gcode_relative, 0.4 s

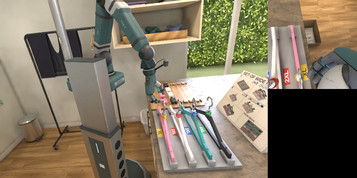R -13 -412 248, 53 -34 -78, -75 24 -61, 32, tips 15 23 124, 21 70 125, 4 70 125. Base. Camera -671 -659 603, 78 48 -39, 48 -87 -10

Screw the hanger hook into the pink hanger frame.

G91 G1 X0.7 Y6.9 Z5.9 A-0.6 B5.9 C28.9 S32.1
